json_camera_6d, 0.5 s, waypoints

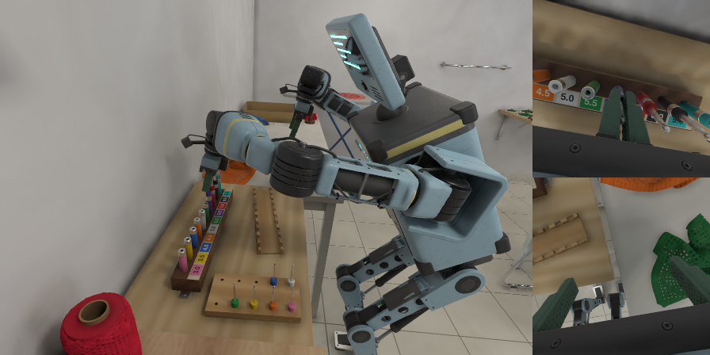R 102 -183 1123, -30 84 45, 7 -45 89, 110. L -184 29 890, -30 85 44, 7 -44 90, 5. Base. Camera 567, 4 -89 -45
{"right": {"position": [0.102, -0.183, 1.123], "rotation": [-0.951, -0.301, -0.073, 0.073, -0.448, 0.891], "gripper": 0.110}, "left": {"position": [-0.184, 0.029, 0.890], "rotation": [-0.953, -0.295, -0.070, 0.069, -0.436, 0.897], "gripper": 0.005}, "base": [0.000, 0.000, 0.000]}

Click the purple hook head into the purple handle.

{"right": {"position": [0.101, -0.182, 1.123], "rotation": [-0.951, -0.300, -0.073, 0.073, -0.448, 0.891], "gripper": 0.110}, "left": {"position": [-0.186, 0.047, 0.899], "rotation": [-0.954, -0.293, -0.067, 0.069, -0.430, 0.900], "gripper": 0.000}, "base": [0.000, 0.000, 0.000]}
